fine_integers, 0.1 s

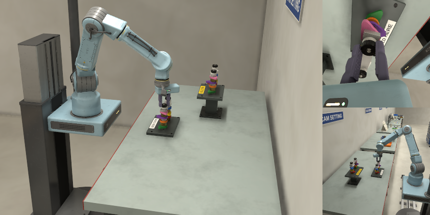R 481 -144 139, 1 -1 -100, -88 -48 0, 24. Base. Camera 790 -1773 783, -17 91 -37, 98 20 2
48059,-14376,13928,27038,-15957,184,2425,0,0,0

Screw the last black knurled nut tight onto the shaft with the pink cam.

47807,-14148,13878,25429,-18423,48,1463,0,6,2
